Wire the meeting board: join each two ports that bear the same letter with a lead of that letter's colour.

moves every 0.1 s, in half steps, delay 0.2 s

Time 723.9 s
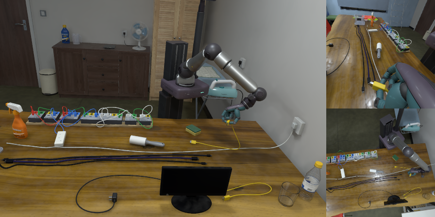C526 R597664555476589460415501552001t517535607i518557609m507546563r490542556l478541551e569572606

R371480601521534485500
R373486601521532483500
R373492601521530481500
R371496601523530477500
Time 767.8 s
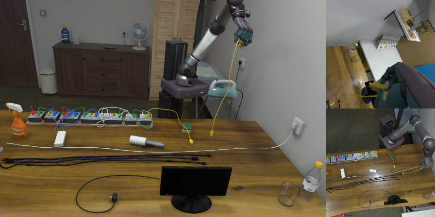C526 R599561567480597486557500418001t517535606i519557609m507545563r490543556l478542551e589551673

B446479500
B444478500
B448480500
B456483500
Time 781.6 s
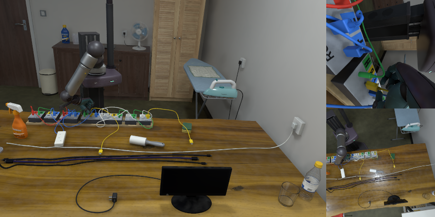C526 R391705636567574505492501600004t518532607i518560608m507543574r490540566l478539560e406590618

Rt500502500i501495500
Rt500503500i501495500
Rt500499500i500499500
R496502500t500504498i500495497m500500499r500500499l500500499
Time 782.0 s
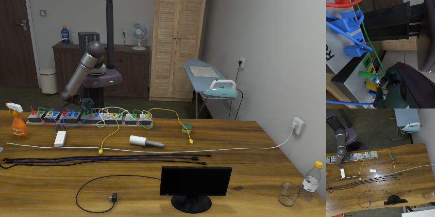C526 R391705636567574505492501600000t518535607i519555608m507544575r490540566l478539560e406590618

R492504500t501509495i502491494m500500497r500500497l501500497
R492508500t501512494i502488493
R494510500i502488493m500500497r500500497
R498514498m500500497r500500497l501500497
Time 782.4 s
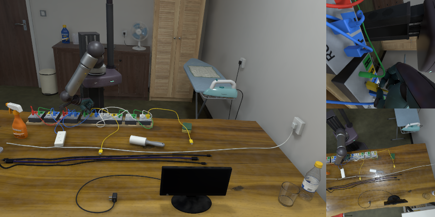C526 R390705636567574505492500600000t517535606i520555609m507544573r490540564l479539558e406591617

R500516498500500500500m500500497
R500516498m500500497r500500497
R500518498m500500497r500501497l500500498
hold
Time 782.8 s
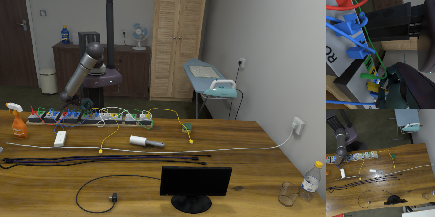C526 R390706636567574505492500600000t514536605i519555609m507544569r490540561l479539555e405592617

Rm500500497r500501498l500500498
hold
Rm500500497r499501498l500501499
hold
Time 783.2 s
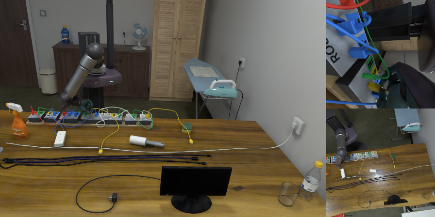C526 R390707636567574505492500600000t513536604i519556609m507544566r490541558l479539553e405593616

Rt506512495i502485490m500501498l500501499
R496510500t507514494i503483489r500501499l500501499
R494510502i503483488
R494512502r500502499l500501499
R496514502
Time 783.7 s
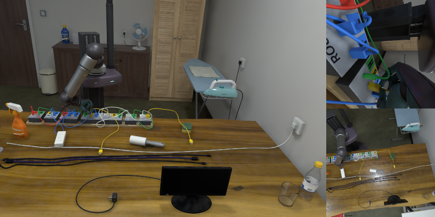C526 R389707636567574505492500600000t512536604i518556610m507545563r490542556l478541551e405593616

hold
hold
R500506500t507514494
R500500502t507509497i503489492m500500503r500499502l500499501
R500494502t506499501i501500496m500499506r500498506l501498505
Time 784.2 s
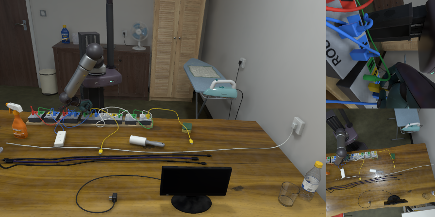C526 R389708636567574505492500600000t512536604i518556610m507545563r490543555l478542551e405593616

R498488502t505493503i499509498m500499510r500499506l501498508
R496476502t504491503i499511499r500498508
R494464502t502491503
R494452502t501496500i500503500m499500502l500500502
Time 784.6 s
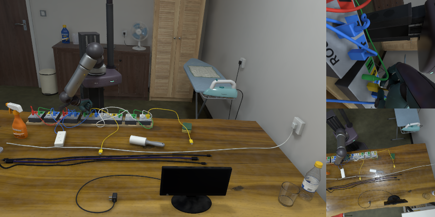C526 R389706636567574505492500600007t517531606i518563607m507543572r490542562l479539558e405591617

R494448500t500500499
R494452500i500499500m500500501
R494458502
R496474502
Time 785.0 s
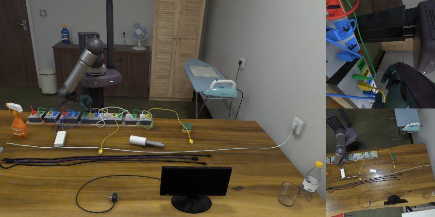C526 R388697636567574505492500600012t518528606i518566607m506543574r490540566l478539559e405584620

hold
hold
hold
hold
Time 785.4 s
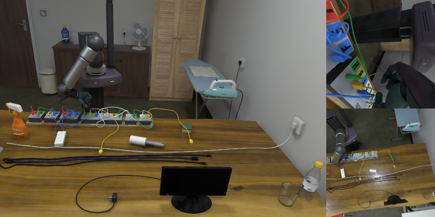C526 R387694636567574505492500600011t518528606i518565608m506543574r490540566l478539559e405582622

hold
hold
R498500500
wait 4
Rt500498504i499504506
Rt500487514i497516515
Rt501473518i497531517
Rt498466513i499534509
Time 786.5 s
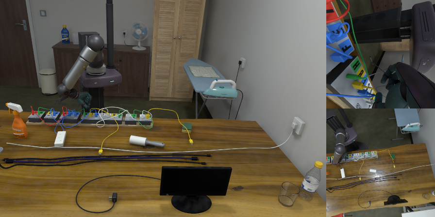C526 R387694636567574505492500600018t518525612i516571615m506544574r490540566l478539559e405582622

Rt499473504
Rt497486499i501509498
Rt498494498
Rt499498499
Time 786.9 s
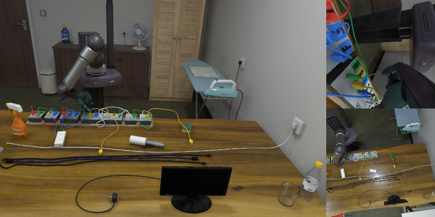C526 R387694636567574505492500600069t516490624i515605624m506544574r490540566l478539559e405582622

R500498502t500505501i500495502
R500484502500502502500t500516501i500489501
R500466502500506502500t500516501i500489501
R504444498500526508500t500512500i500488500
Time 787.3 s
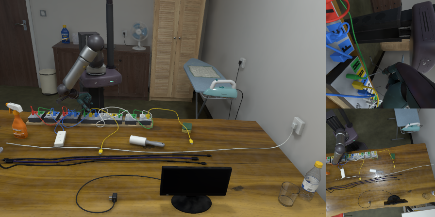C526 R387693636567574505493500600062t515494624i515600625m506544574r490540566l478539559e406581622

R508430494501546514500t500512500i500488500
R511436489501562520500t500514500i500487500
R515450487503568522500t500513500i500488500e515450551
R517468483507570522500t500511500i500488500
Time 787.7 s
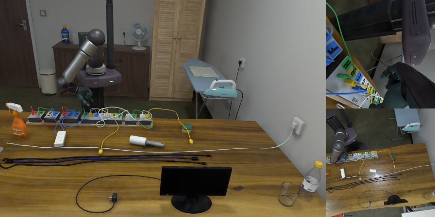C526 R388683634561579490515500599036t515512625i515584625m506544574r490540566l478539559e406571630

R517478479509572520500t500499500i500498500
R517486477513572519500t500505499i500493499m500500499r500500499l501500499
R519488475513572517500t500499500i500499500m499500500r500500501l501500500
R522490471515572515500t500506499i500492499m500500499r500500499l501500499
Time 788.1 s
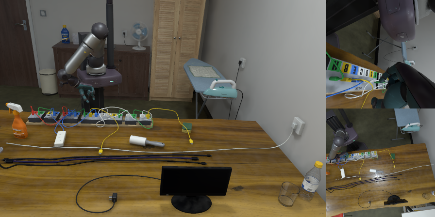C526 R390679630541587472556500583025t515519624i515575625m506544574r490540566l478539559e409565637

R522490467517572513500t500502500i500498500m500500501r500500501l500500501
R522492465519572511500t500505499i500495499m501500500r500500499l500500499
R522494463521572511500t500498501i500502501m500500501r500500501l500500501
R522494461521572509500t500505499i500495499m500500499r500500499l500500499
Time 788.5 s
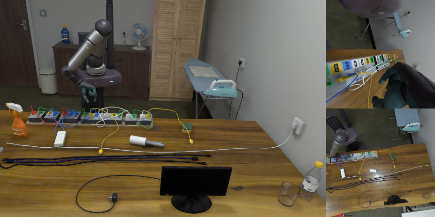C526 R394678623519593468586500551018t515524624i515570625m506543574r490540566l479539559e414562643

R522494461520572505500t500498501i500502501m499500501r500500501l500500501e532494530
R522496459520572503500t500499500i500501500
R522496459520572501500m500500501
R522496457520572499500
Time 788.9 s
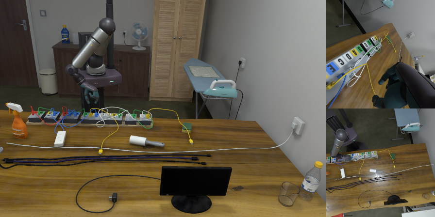C526 R397677616503597476600499509018t515524624i515570625m506543574r490540566l478539560e419560649

R520496457520572495500
R520496457520572493500
R520498455518572491500
R520498455517574489500
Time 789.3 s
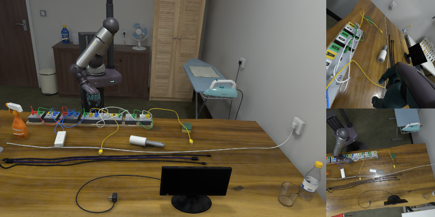C526 R401677609497599490594500466019t515523624i515571625m506543574r490540566l478539560e423560653

R518498455515574489500e523504517
R518498455513572487500e523504517
R518500453511572485500e523506515
R518500455509572483500e517504515
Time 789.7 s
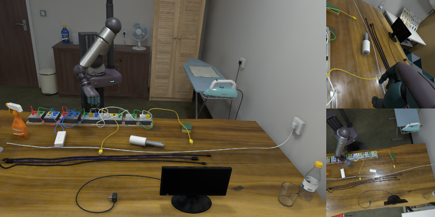C526 R405677601501600501570500428019t515523624i515571625m506543574r490540566l478539560e427560656

R518502457509574481500e517504515
R516502459507574482500e517502515
R518504459505574482500e519504515
R516506459503572482500e523506515
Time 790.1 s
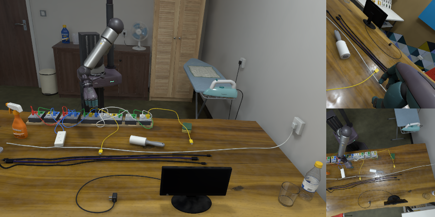C526 R408677593513599504531499405019t515523624i515571625m506543574r490540566l478539560e430561658

R518508459501572482500e527510515
R516510461499572482500e531514514
R518510463497574482500
R516514463495574484500
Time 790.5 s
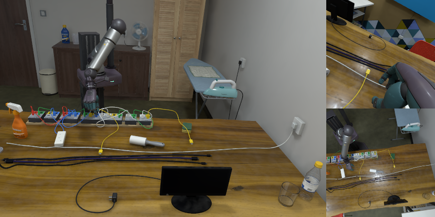C526 R412678585525597497487500401019t515523624i515571625m506543574r490540566l478539560e434562661

R518516463493574484500
R518522465489572485500
R520528465489572487500
R520536467487572489500
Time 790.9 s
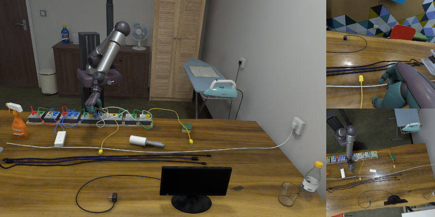C526 R416681578529594481445500417019t515523624i515571625m506543574r490540566l478539560e441567663

R520546467487574489500
R518562471485574491500
R517580473483574491500e574626500
R517600475484570493500
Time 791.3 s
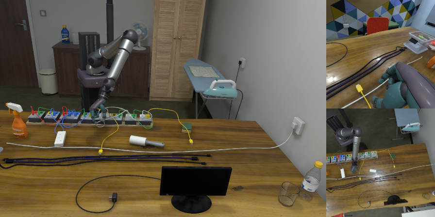C526 R420691571521589459411500454019t515523624i515571625m506543574r490540566l478539560e455582665

R515612477486564495500
R509598483490546499500
R504572492494528498500
R500536498
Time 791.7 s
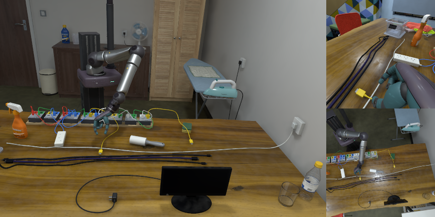C526 R422707566507585448401500486019t515523624i515571625m506543574r490540566l478539560e465606663

R498514500
R498502500500500500500
hold
hold
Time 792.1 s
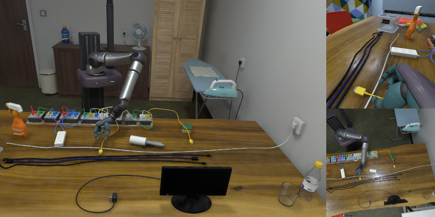C526 R422712566505584446400500491019t515523624i515571625m506543574r490540566l478539560e465612662

hold
hold
hold
R496496500
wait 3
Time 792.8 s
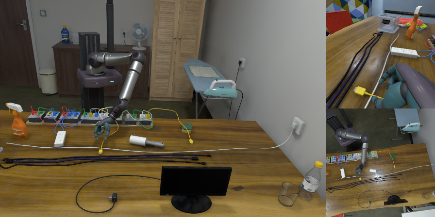C526 R422712566505584446400500491019t515523624i515571625m506543574r490540566l478539560e465611662

R499502484
R502506468
R505514446
R507522438
R503534446
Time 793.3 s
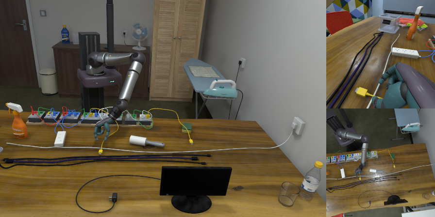C526 R422712563505584446400500491019t515523624i515571625m506543574r490540566l478539560e464613659

R502544464
R499546484
R500540494
R498528500
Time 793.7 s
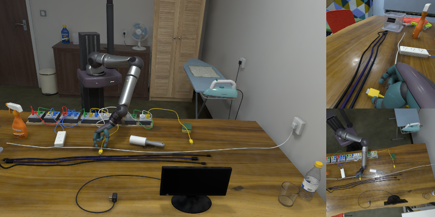C526 R423719554505584447400500491019t515523624i515571625m506543574r490540566l478539560e462621652

R498518500
hold
hold
hold
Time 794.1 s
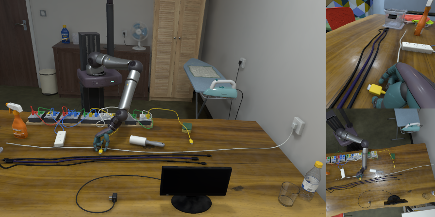C526 R423724553505584446400500491019t516523624i515571625m506543574r490540566l478539560e462624652

Rt499504500i500496500
hold
Rt499504500
Rt499504500i500496500
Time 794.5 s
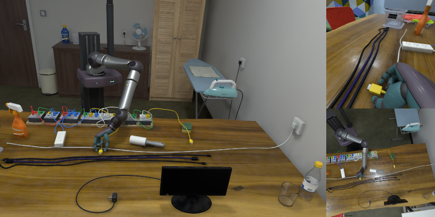C526 R423724553505584446400500491016t516525624i516568625m506543574r490540566l478539560e462624652

Rt499504500
Rt499504500i500496500
Rt499504500i500496500
Rt499505500i500496500
